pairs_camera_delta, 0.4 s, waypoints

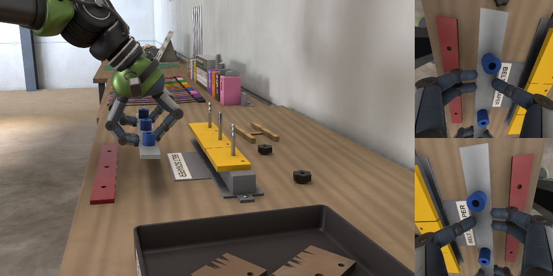R -110 10 794, 9 96 26, -98 13 -15, 22, tips 0 -21 127, 12 18 130, -12 18 130. L -137 -29 941, 9 96 26, 98 -13 15, 22, tips 0 21 128, 12 -18 130, -12 -18 130. Base. Camera 280, -1 -97 -25

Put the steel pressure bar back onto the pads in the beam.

R: position x=+46 y=-59 z=-7 rotation rx=+0.7 ry=+0.6 rz=-4.3 grip=-15 thumb thumb_x=+0 thumb_y=+16 thumb_z=-10 index index_x=+0 index_y=-11 index_z=-6 middle middle_x=+0 middle_y=-11 middle_z=-5 | L: position x=+44 y=-60 z=-6 rotation rx=+0.5 ry=+0.5 rz=-4.6 grip=-15 thumb thumb_x=+0 thumb_y=-16 thumb_z=-10 index index_x=+0 index_y=+12 index_z=-6 middle middle_x=+0 middle_y=+12 middle_z=-6 | base forward=+0 left=+0 turn_left=+0.0
